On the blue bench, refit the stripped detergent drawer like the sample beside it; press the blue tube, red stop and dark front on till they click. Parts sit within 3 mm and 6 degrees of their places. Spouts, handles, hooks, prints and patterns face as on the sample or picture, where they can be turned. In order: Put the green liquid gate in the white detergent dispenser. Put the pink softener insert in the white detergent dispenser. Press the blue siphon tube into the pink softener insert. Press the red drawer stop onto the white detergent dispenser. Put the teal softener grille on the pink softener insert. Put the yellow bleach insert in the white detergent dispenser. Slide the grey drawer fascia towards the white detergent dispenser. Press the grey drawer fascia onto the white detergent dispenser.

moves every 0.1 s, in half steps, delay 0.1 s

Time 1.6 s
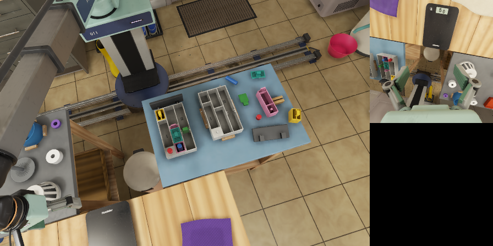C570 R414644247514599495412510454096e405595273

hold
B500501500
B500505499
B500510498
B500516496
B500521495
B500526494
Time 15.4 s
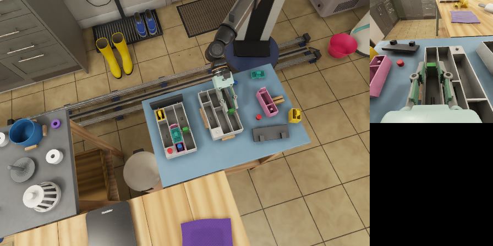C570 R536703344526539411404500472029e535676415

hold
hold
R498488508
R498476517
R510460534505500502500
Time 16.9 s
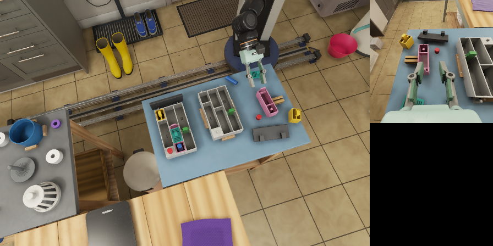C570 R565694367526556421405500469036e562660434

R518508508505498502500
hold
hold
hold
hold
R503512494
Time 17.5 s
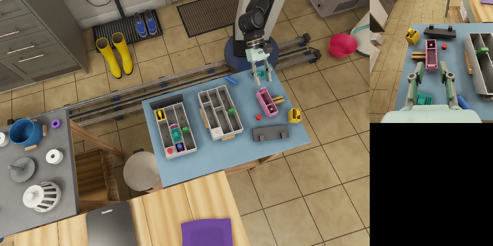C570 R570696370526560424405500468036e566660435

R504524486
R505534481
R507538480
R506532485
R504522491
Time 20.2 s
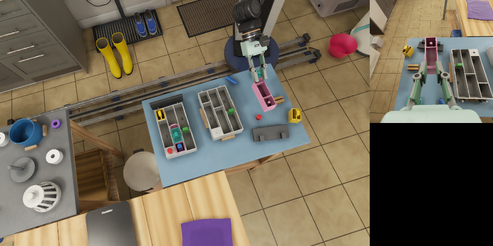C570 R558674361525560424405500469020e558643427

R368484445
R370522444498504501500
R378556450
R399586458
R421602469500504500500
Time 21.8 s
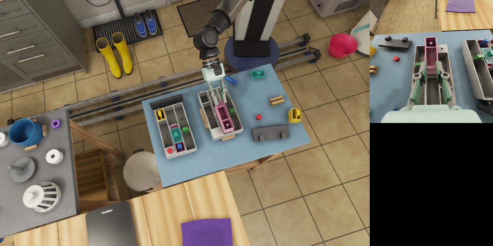C570 R525691346523560423404500472020e526656410

R500518500
R500528500
R500538500
R500546500
R500546500
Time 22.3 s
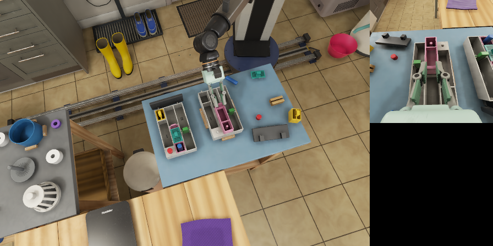C570 R525696346523560423404500472020e526659410

R500538500
R501528502
hold
hold
hold
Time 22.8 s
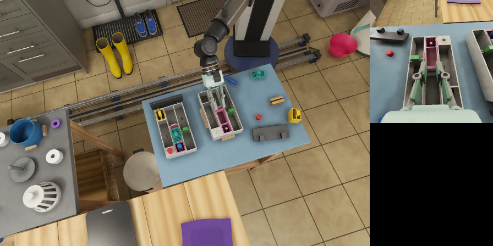C570 R525702346523560423404500472020e526665410

hold
hold
R500500500500500500510
R500500500500500500509
hold
hold
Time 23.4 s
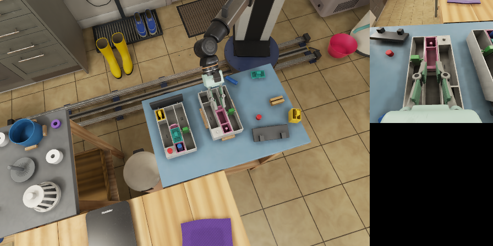C570 R525702346523560423404500472026e526666410

hold
hold
hold
hold
R497488506
R495476512
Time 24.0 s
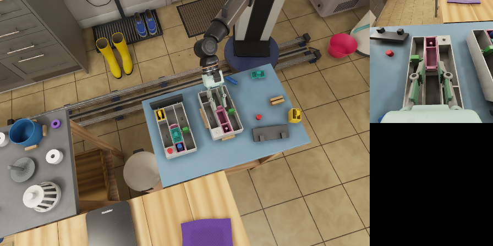C570 R525702346523560423404500472029e526666410

R496468518507496505500
R501470522515492510500
R508478523525488516500
R514484524532486521504
R520488528537484525500
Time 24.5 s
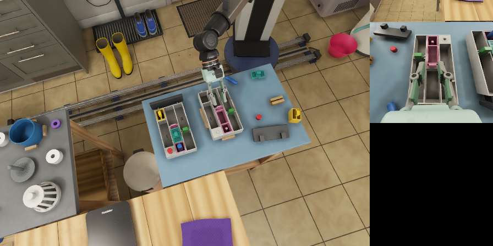C570 R525698350522565428405498469029e526659411

R524492530541482528500
R530494533541482528500
R533496534541482528500
R535498538541482528500
R538500538541482528500
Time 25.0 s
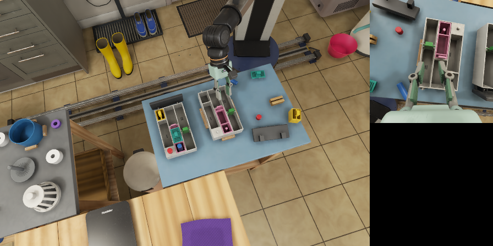C570 R530696356515586452411490455033e534648405

R539502540541482528500
R541504541541484528500
R541506541541484528500
R541508541541482528500
R539510540541482528500
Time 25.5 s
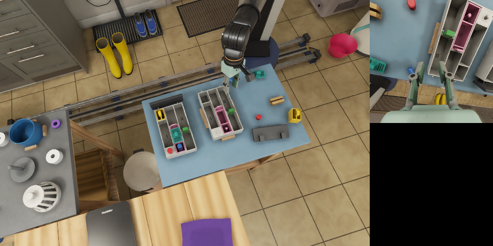C570 R538697364501598478419488442033e547642400

R538514538542482527500
R535516538542482527500
R534518536542482527500
R530522533541482528500
R527524531541482528500
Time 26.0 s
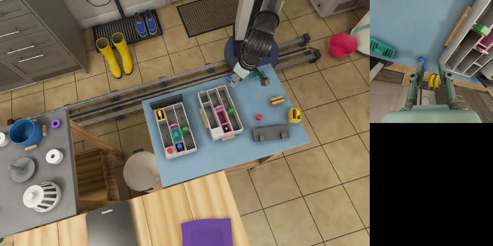C570 R544699371486599502428491431033e561644393

R522526527538484527500
R516526521537484525500
R512522516530488520500
R508518509522490515500
R503510505514494508500
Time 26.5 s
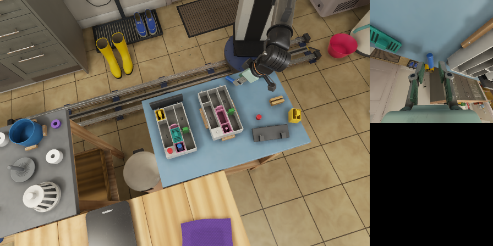C570 R548704377466591525438498421033e574652387

hold
hold
hold
hold
R499514503
R496528505
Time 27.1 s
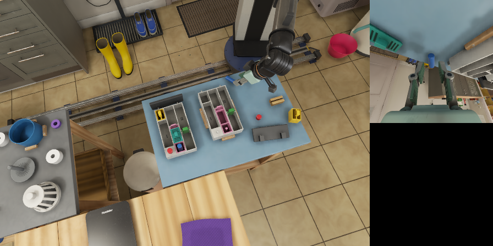C570 R549705377463588528440500420033e576654385

R494538506
R491540505
R493534504
R496524505
hold
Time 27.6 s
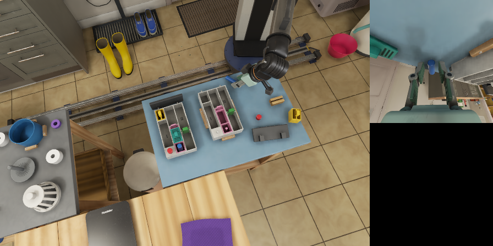C570 R547712378463588528440500420033e575659386

hold
R500502500
R500500500500500500467
hold
R500500500
hold
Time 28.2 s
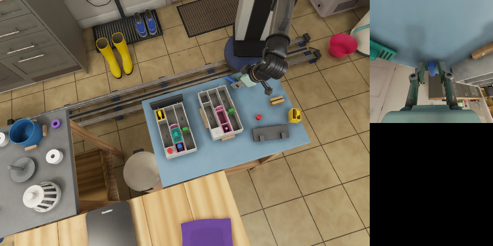C570 R547713378463588528440500420025e575661386

hold
hold
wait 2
R499486498499502498500
R499468494495502496500
R496440484489506488500
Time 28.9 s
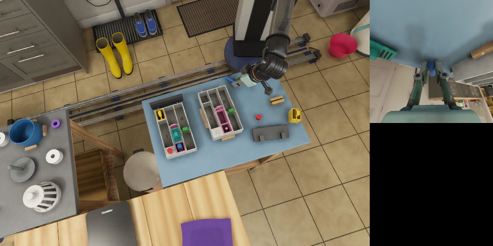C570 R547713378463589528440500420017e575660386

R491420471481510479500
R483410454476514470500
R477410439471516466500
R473420428468516463500
R471432420466516464500
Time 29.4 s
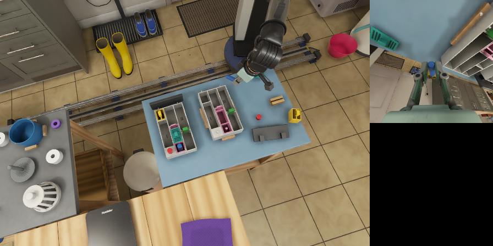C570 R545697370480596517434500425017e566645385

R470446418464514465500
R469458416463514466500
R470468418462514464500
R471476420460514465500
R472486422460512465500
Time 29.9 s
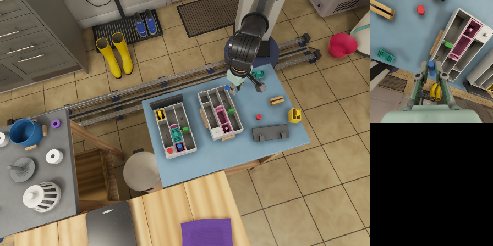C570 R539687354505600494426500432017e548633380

R474492425459512468500
R474498430459512468500
R475502436459512468500
R477504439459510468500
R480508445457510469500
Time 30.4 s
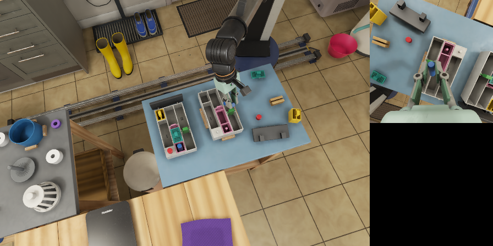C570 R535686340526591467421500438017e533636380

R481512449457510469500
R482514452456510470500
R484516459457510472500
R486518462457510472500
R490520469459510475500
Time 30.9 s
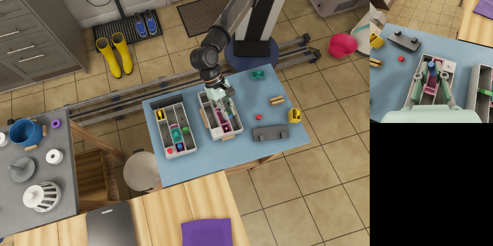C570 R531689330540571442418500443017e523647384

R491520475461510476500
R495518482469508481500
R496514489475506484500
hold
hold
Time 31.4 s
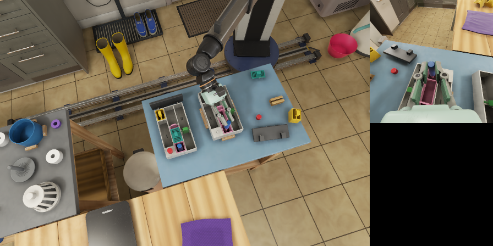C570 R530692326545549426415500448017e518662389

hold
hold
hold
R500504500501500497500
R500508500502500495500
R500514500
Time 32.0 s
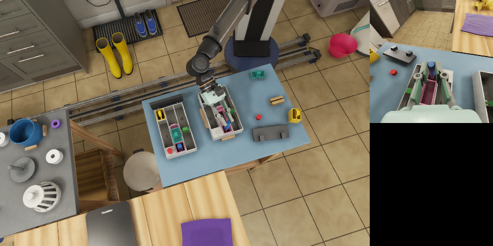C570 R530693326546547425414501448017e518664389

R500520500
R500532500
R500542500
R500542500
R500538500
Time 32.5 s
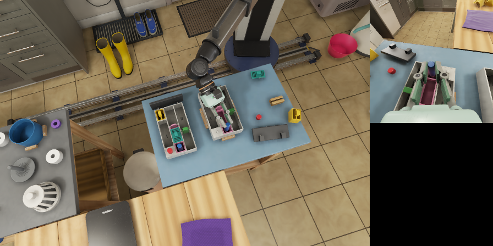C570 R530698326547546425414503448017e517668389

R499532498
R498528497
R498522497
R498522497
R498522497
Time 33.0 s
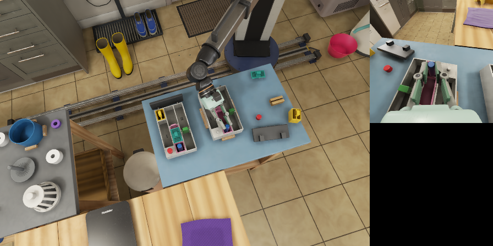C570 R530703326547545424414503448017e517673389

hold
hold
R499512498
R500504500
R500500500
R500498500504500503510
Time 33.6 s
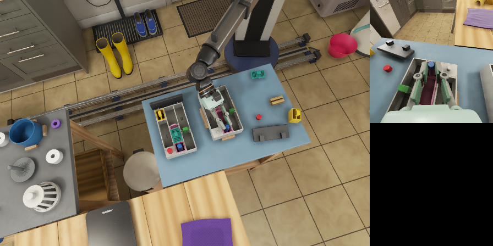C570 R530703326547545424414502448017e517674389

R500498500504500503509
R500498500503500501500
hold
hold
hold
hold
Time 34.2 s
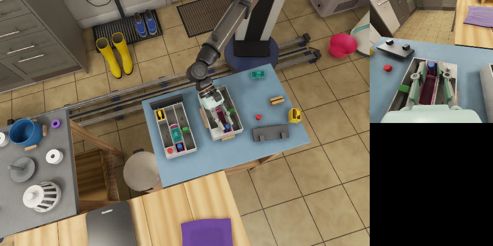C570 R530703326547547425414503448026e517672389

hold
R497488506
R494472515
R511454528504506503500
R536446539505512504500
R575454547507518505500
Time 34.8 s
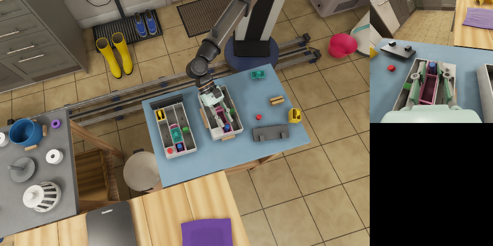C570 R530698328545548425414503450026e517669391

R606468550508522507510
R627494550510524506500
R635516548510522506500
R628542540510522506500
R614562532508520507500
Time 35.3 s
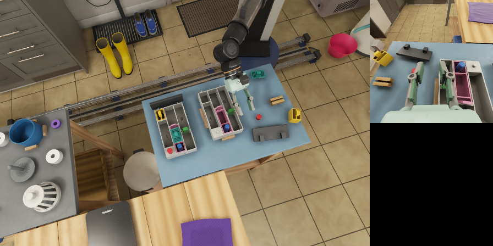C570 R551695338532554422407502463036e542662403

R585566521507518505500
R554556511505512504500
R526538506504508503500
hold
hold
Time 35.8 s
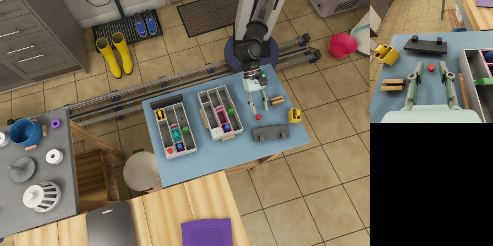C570 R565705342523558422404500472036e561668409

hold
hold
hold
R503512494
R504524486
R505536481
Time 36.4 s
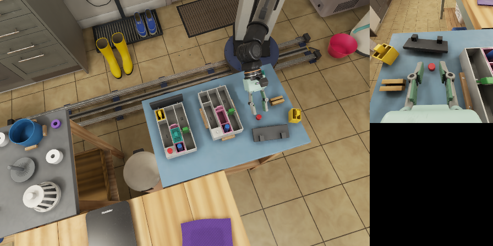C570 R565706342522558422404500472036e562669409

R505538481
R505532484
R503522489
hold
hold
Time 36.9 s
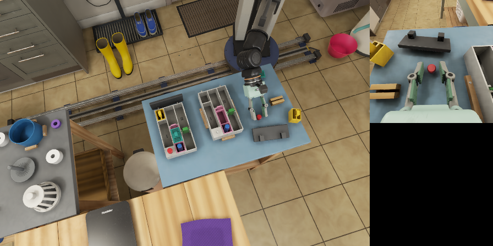C570 R566713338522558422404500472036e563675405

hold
R500500500500500500464
hold
hold
hold
hold
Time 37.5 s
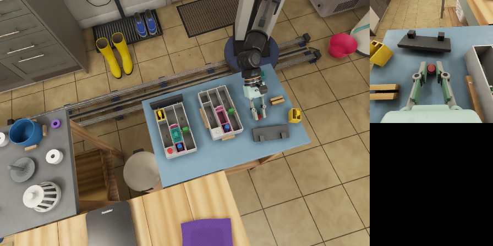C570 R566713338522558422404500472020e563675405

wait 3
R498488497
R492472491500498500500
R476450474500494500500
R458434457500492500500
R434424440500488500500
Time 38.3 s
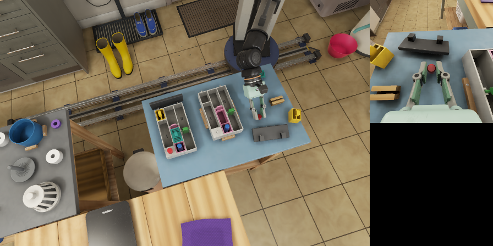C570 R566711337523558422404500472020e561672404

R414424433500486500500
R396432433500486500500
R383446435500486500500
R373462441500484500500
R368476448500482500500
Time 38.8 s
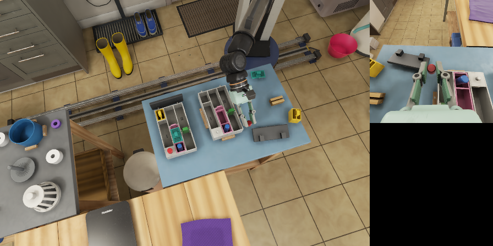C570 R549696324530559425407500463020e543661390

R369498466500480500500
R377516484500480500500
R409528505499482498500
R443530516500486500500
R473522517
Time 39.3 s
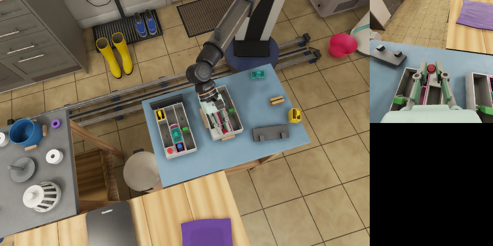C570 R525695318539559429412500452020e516660379

hold
R496504505500498500500
hold
hold
hold
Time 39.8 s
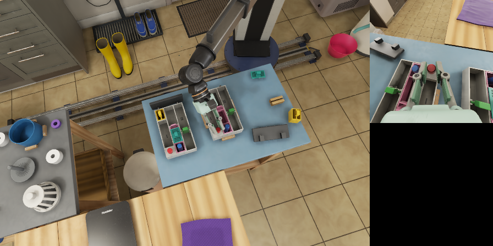C570 R521698320542559431414500448020e512663380

R500504500
R500510500
R500514500
R500516500
R500518500
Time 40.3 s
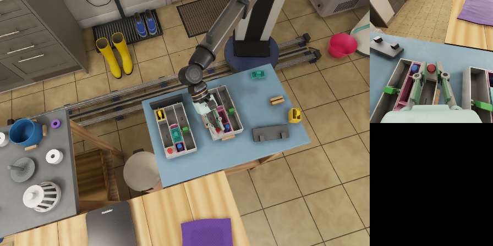C570 R521700320542558431415500448020e511664380

R500520500
R499520498
R499520498
R498520497
R498522497
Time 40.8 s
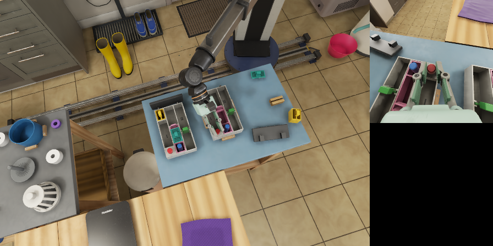C570 R521702320542558430414500448020e511667380

hold
hold
hold
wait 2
R499510498
R500502500
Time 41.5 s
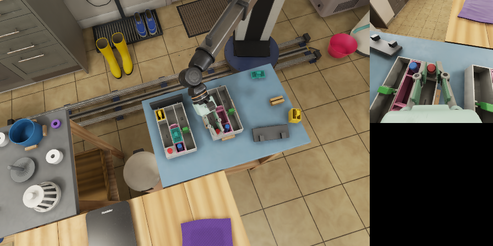C570 R521703320543557430414500448020e511668380

R500498500
R500496500503500501510
R500496500500500500509
R500496500500500500500
hold
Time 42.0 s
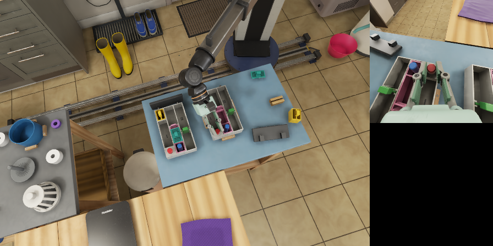C570 R521703320542558430415500448020e511667380

hold
hold
R497488506
R495476512501500502500
R495468519504498507500
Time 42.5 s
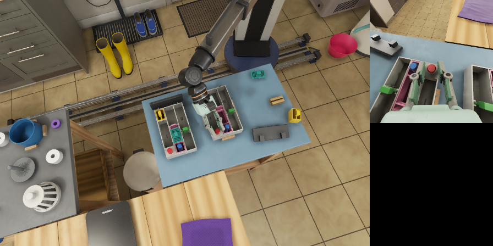C570 R521701320542558430415500448029e511666380

R499468523509494516500
R508474527515488526500
R519480533520484535497
R529486539522482538500
R534488545524482542500
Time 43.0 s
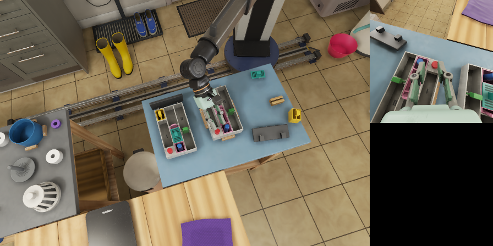C570 R522696325537569438418492443029e514657382

R540488551522482543500
R546490554522482543500
R549492559522482543500
R554494564524482542500
R558496566524482544500
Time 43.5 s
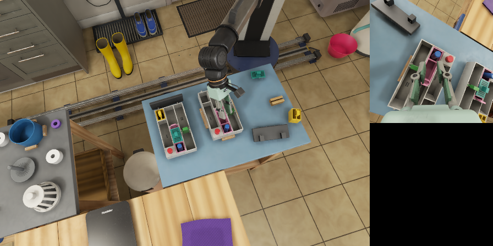C570 R529694334523584451429480432026e529647384

R562496569524482544500
R563498570524482544500
R565498571524482542500
R567500575524482542500
R567500575522482543500
